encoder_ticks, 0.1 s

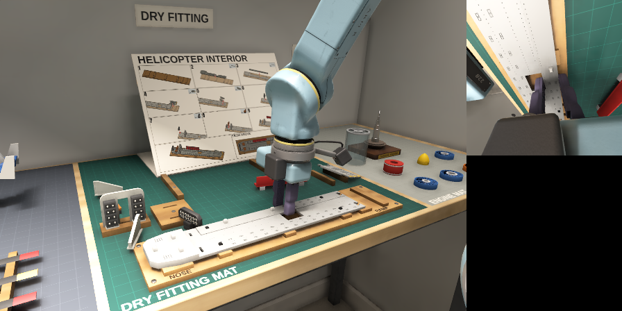R joints 29 22 30 134 -28 32 -81, 408 -14 28, 1 3 -100, 100 0 1, 21. Torso joints 430. Camera 15 300 287, 84 -44 -32, -47 -88 1
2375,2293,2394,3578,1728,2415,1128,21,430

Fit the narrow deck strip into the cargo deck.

2376,2294,2392,3579,1727,2412,1128,31,430
